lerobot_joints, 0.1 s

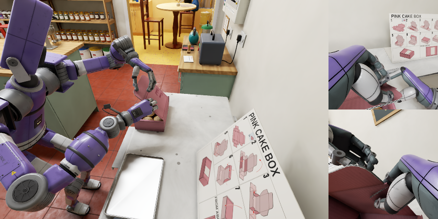R joints 102 34 -73 106 -6 -22 124, 608 89 145, 26 90 -36, 81 0 58, 8, tips 14 26 124, 21 49 125, 6 48 125, -13 49 122. L joints 117 49 -51 108 78 -74 68, 570 92 212, 2 -61 -80, -100 1 -4, 36, tips 16 -23 124, 21 -74 125, 4 -74 125, -12 -75 122. Torso joints 291. Base. Camera 751 -504 593, -11 77 -63, 99 14 0
{"right_j1.pos": 101.7, "right_j2.pos": 34.2, "right_j3.pos": -72.6, "right_j4.pos": 105.6, "right_j5.pos": -6.5, "right_j6.pos": -21.7, "right_j7.pos": 123.7, "right_grip.pos": 8, "right_thumb_x.pos": 14.4, "right_thumb_y.pos": 25.7, "right_thumb_z.pos": 124.3, "right_index_x.pos": 21.1, "right_index_y.pos": 48.7, "right_index_z.pos": 124.8, "right_middle_x.pos": 5.7, "right_middle_y.pos": 48.3, "right_middle_z.pos": 125.3, "right_ring_x.pos": -12.8, "right_ring_y.pos": 48.6, "right_ring_z.pos": 121.6, "left_j1.pos": 116.7, "left_j2.pos": 48.5, "left_j3.pos": -50.6, "left_j4.pos": 107.7, "left_j5.pos": 78.3, "left_j6.pos": -73.7, "left_j7.pos": 68.0, "left_grip.pos": 38, "left_thumb_x.pos": 16.4, "left_thumb_y.pos": -22.8, "left_thumb_z.pos": 124.1, "left_index_x.pos": 20.7, "left_index_y.pos": -74.0, "left_index_z.pos": 125.4, "left_middle_x.pos": 4.0, "left_middle_y.pos": -74.1, "left_middle_z.pos": 125.4, "left_ring_x.pos": -12.4, "left_ring_y.pos": -75.2, "left_ring_z.pos": 121.7, "t1.pos": 290.9, "forward.pos": 0.0, "left.pos": 0.0, "turn_left.pos": 0.0}

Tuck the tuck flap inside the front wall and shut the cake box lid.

{"right_j1.pos": 106.1, "right_j2.pos": 34.9, "right_j3.pos": -76.4, "right_j4.pos": 100.9, "right_j5.pos": 10.6, "right_j6.pos": -15.6, "right_j7.pos": 130.0, "right_grip.pos": 9, "right_thumb_x.pos": 14.4, "right_thumb_y.pos": 27.7, "right_thumb_z.pos": 123.3, "right_index_x.pos": 21.1, "right_index_y.pos": 52.0, "right_index_z.pos": 124.9, "right_middle_x.pos": 6.4, "right_middle_y.pos": 50.5, "right_middle_z.pos": 125.2, "right_ring_x.pos": -12.8, "right_ring_y.pos": 50.6, "right_ring_z.pos": 121.6, "left_j1.pos": 115.5, "left_j2.pos": 49.8, "left_j3.pos": -50.4, "left_j4.pos": 110.6, "left_j5.pos": 77.0, "left_j6.pos": -72.2, "left_j7.pos": 68.3, "left_grip.pos": 42, "left_thumb_x.pos": 15.0, "left_thumb_y.pos": -18.7, "left_thumb_z.pos": 124.8, "left_index_x.pos": 20.7, "left_index_y.pos": -74.0, "left_index_z.pos": 125.4, "left_middle_x.pos": 3.9, "left_middle_y.pos": -74.8, "left_middle_z.pos": 125.7, "left_ring_x.pos": -12.4, "left_ring_y.pos": -75.1, "left_ring_z.pos": 121.7, "t1.pos": 290.8, "forward.pos": 0.0, "left.pos": 0.0, "turn_left.pos": 0.0}
